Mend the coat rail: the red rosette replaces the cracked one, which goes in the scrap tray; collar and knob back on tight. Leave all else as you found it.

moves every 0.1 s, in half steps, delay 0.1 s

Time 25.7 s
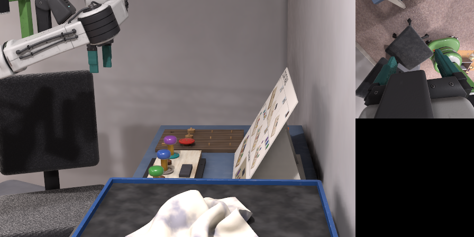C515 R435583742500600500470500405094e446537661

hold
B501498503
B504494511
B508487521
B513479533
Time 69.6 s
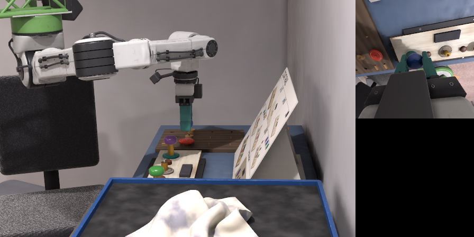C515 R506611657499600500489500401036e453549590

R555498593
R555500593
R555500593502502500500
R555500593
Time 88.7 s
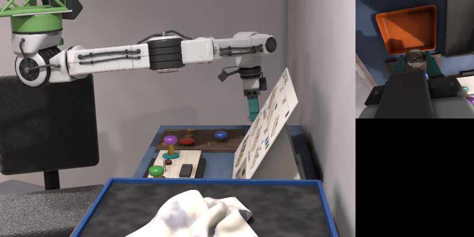C515 R561618700511599499487500401049e492556643

R543508516498500492500
R524504506
hold
hold
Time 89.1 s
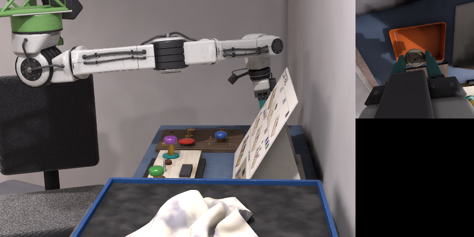C515 R569620703515599498487500401049e494558654

hold
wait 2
R500514502
R501530506
R502550508
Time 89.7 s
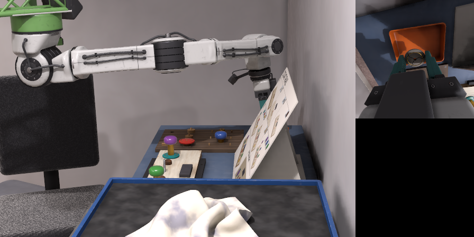C515 R569621703516599498487500401049e494559654

R502558508
R499556504
R499542502
R500528500
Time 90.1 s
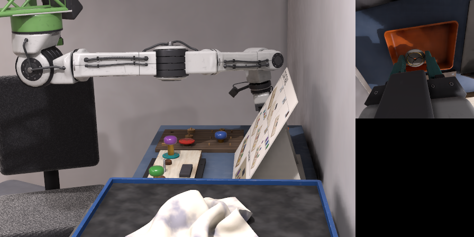C515 R569632704515599498487500401049e495565656

R500520500
R500512500
hold
hold
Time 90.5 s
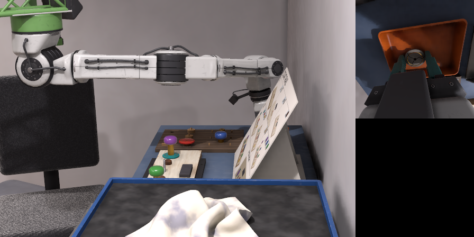C515 R569637704516599498487500401049e495568656

R500498500500500500513
hold
hold
hold
hold
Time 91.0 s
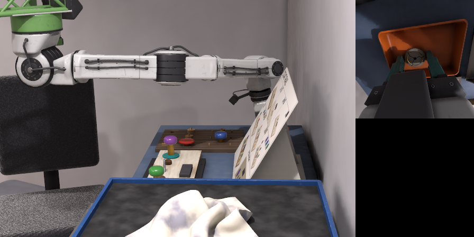C515 R569637704515599498487500401060e495568656

hold
R498496500
R498484500
R500466500
R500446500
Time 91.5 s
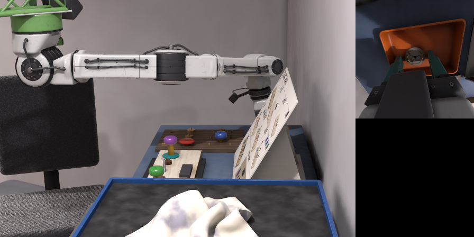C515 R569635704516599498487500401062e495567656

R496434499
R481436497
R463450493500500502504
R439472487501500506500
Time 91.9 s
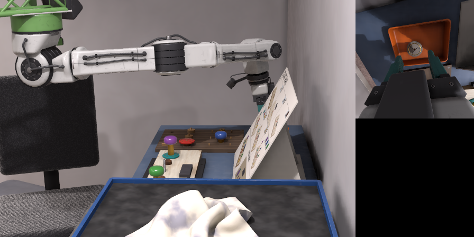C515 R566622704516599498487500401062e495560654

R417488484502500508500
R404498481502500508500
R398500481500500508500
R396500479500500508500
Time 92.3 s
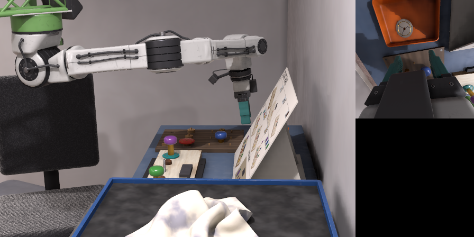C515 R549620701512599499487500401066e491555640

R394500482501500510500
R394500482502500510500
R394500482502500508500
R396500479500500508500
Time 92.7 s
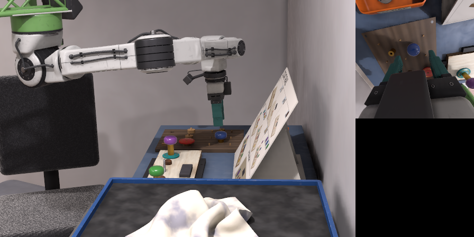C515 R528620697506600500487500401066e486553627

R399504483501500510500
R414514485
R433526488501500506500
R459532494
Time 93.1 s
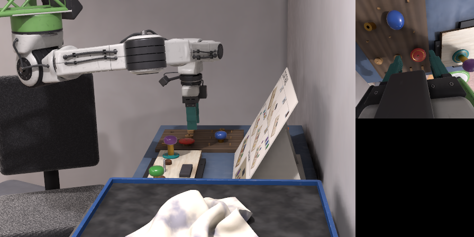C515 R508622694502600500487500401066e480552617

R481530497
R494518500
hold
hold
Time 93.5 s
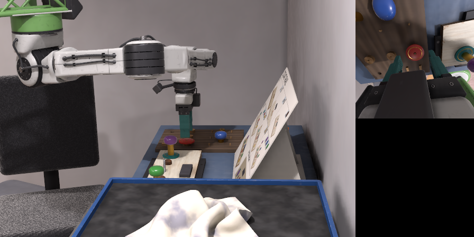C515 R505627693501600500487500401066e479555615

hold
R500514500
R500526498
R500532498
R502526500
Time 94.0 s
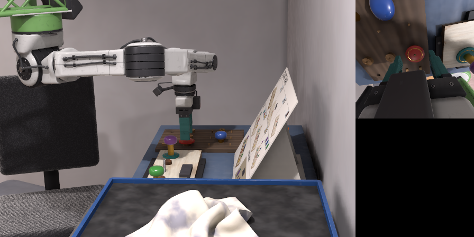C515 R504630693500600500487500401066e480557615

R500516500
hold
hold
R500498500500500500460
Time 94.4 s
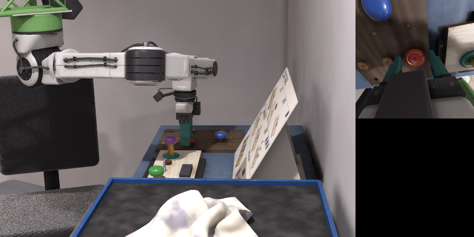C515 R504633693501600500487500401066e480559616

R500498500500500500460
R500500500500500500460
hold
R500500500
R500498500500500500460
R500498500500500500490
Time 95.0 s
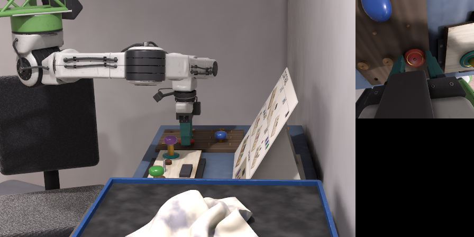C515 R505633693501600500487500401050e480559616

R500498500500500500490
R500500500500500500490
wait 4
R500480500
R500460500
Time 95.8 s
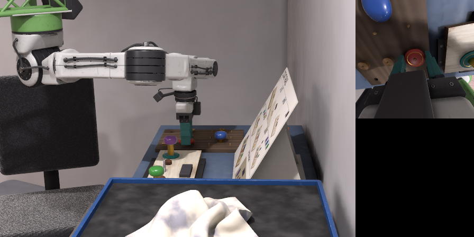C515 R505633693500600500487500401049e480559616

R500440498
R500432498
R500424498
R498426492
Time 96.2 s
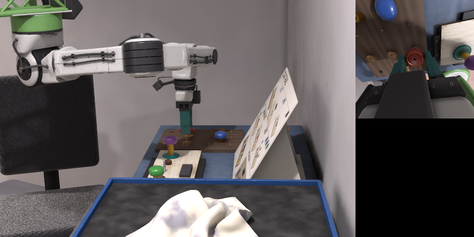C515 R505622693501600500487500401049e479552615

R494434475
R488446454
R481464426
R478484407
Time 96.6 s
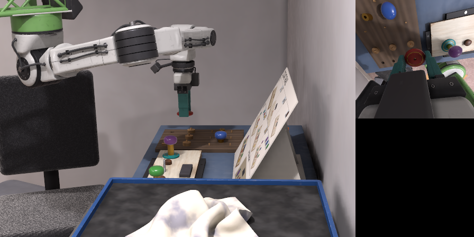C515 R503609688501600500487500401049e474545610

R475496395
R474498391
R474500389
R474500389
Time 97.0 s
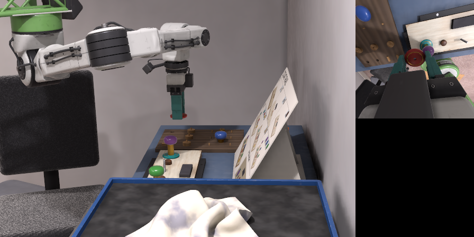C515 R498606667501600501487501401049e458545595

R472500390
R474500389
R476500399
R479500410
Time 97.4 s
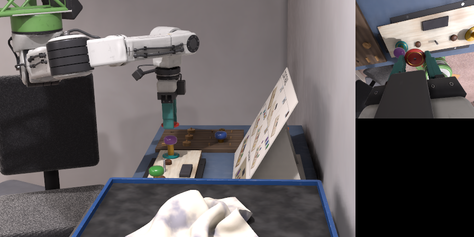C515 R492607644501600501487501401049e437547582

R483500434
R489498455
R496498478
hold
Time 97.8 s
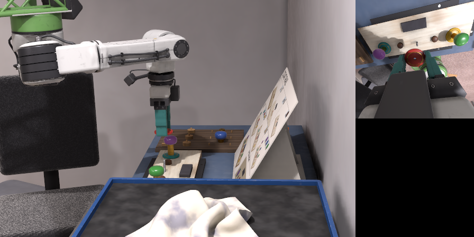C515 R489607629501600501487501401049e424549578

R500500500
hold
hold
R500516500
R500534500
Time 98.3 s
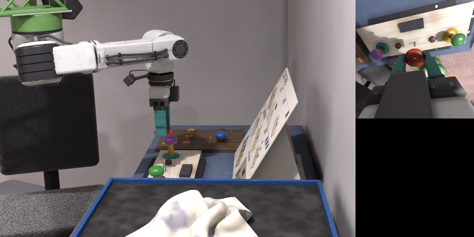C515 R489607628501600500487500401049e423549577

R500550500
R498558500
R500554500
R500544500
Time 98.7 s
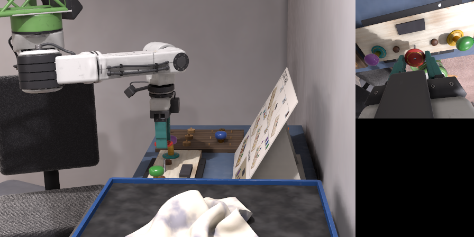C515 R489616628500600500487500401049e424554577

R500532500
R500526500
R500520500
R500516500
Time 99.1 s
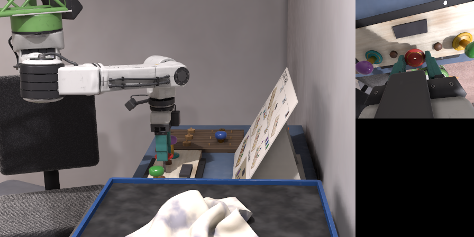C515 R489624628500600500487500401049e424558576

hold
hold
hold
R500512500
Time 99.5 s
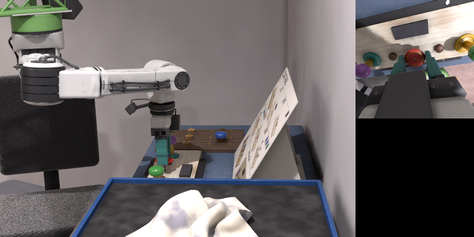C515 R489626628501600500487500401049e425560576

R500524500
R500530500
R500528500
R500522500
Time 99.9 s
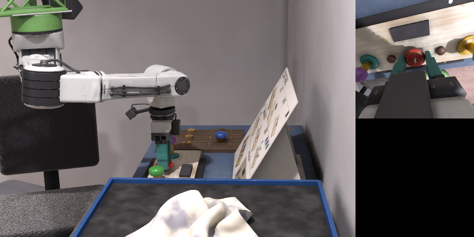C515 R489630628500600500487500401049e425562576

R500516500
hold
hold
hold
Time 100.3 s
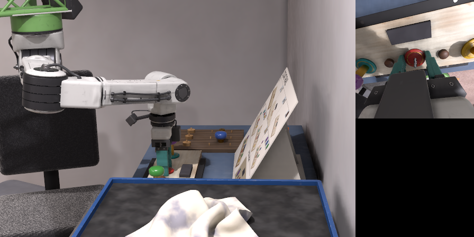C515 R489634628500600500487500401049e425564576

R498500500500500500517
hold
hold
hold
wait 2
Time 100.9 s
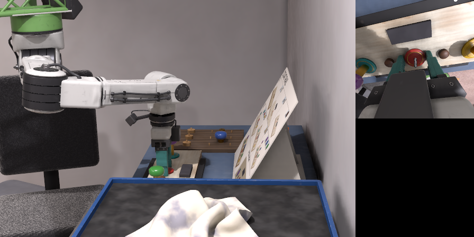C515 R489634629501600500487500401054e425564576

hold
hold
R500492498
R500474498e498492500
R500450500e496478499
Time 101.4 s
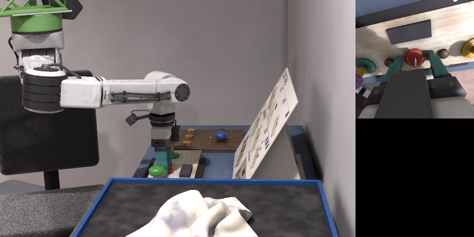C515 R489633628500600500487500401066e425564576

R500428502e499464502
R504422507
R511432520
R521452542
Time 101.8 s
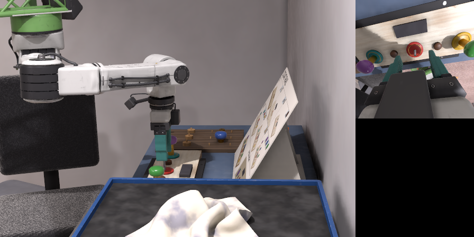C515 R489620629501600500487500401066e425557577

R533476566
R542490584500500500470
R547498595
R548500599
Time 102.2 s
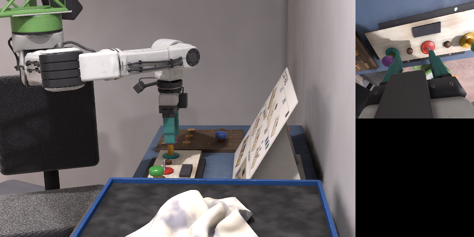C515 R495614641500600500487500401066e438553582

R551500601500500500500
R551498601
R551498601
R548500599
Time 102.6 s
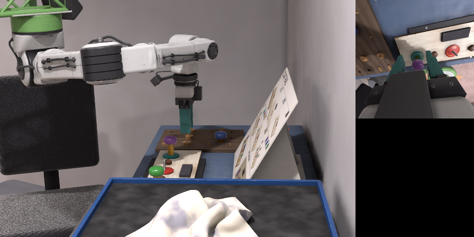C515 R506614662500600500487500401049e459552594

R550500599
R551500601
R551498601
R548498599
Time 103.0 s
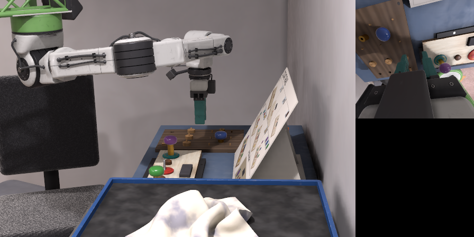C515 R517614683500600500487500401036e476552611

R548498599
R548502597
R546508591
R540522574
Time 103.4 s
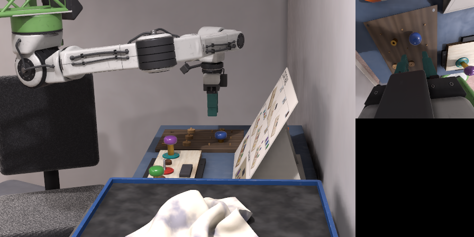C515 R527614703500600500487500401036e488553631

R528542553
R516552529
R507546513
R502530501
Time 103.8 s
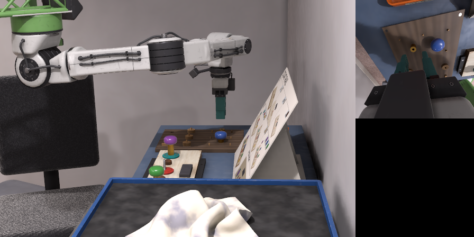C515 R533621715500600500487500401036e492558644

hold
hold
hold
hold
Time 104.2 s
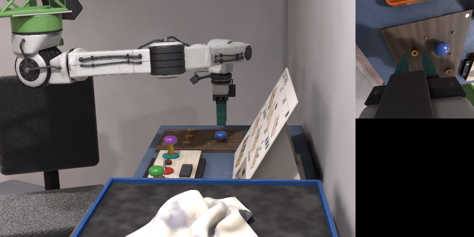C515 R534625716500600500487500401036e493560644

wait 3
R498512500
R500526500
R500534500
R502532500
